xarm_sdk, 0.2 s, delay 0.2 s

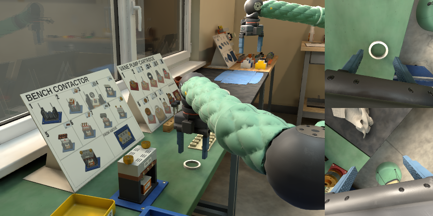R 756 -246 281, 0 0 -100, -32 -95 0, 110. L 568 490 51, 0 0 -100, -98 -18 0, 72. Camera 52 1209 474, 63 -71 -30, -75 -66 -1
right.set_servo_cartesian([755.9, -246.4, 281.0, -179.8, 0.2, -18.9])
right.set_gripper_position(850)
left.set_servo_cartesian([567.9, 489.5, 51.4, -180.0, -0.3, -79.8])
left.set_gripper_position(554)

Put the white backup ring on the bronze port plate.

right.set_servo_cartesian([756.1, -246.6, 280.8, -179.8, 0.3, -18.9])
left.set_servo_cartesian([567.8, 487.6, 51.6, -180.0, -0.3, -79.9])
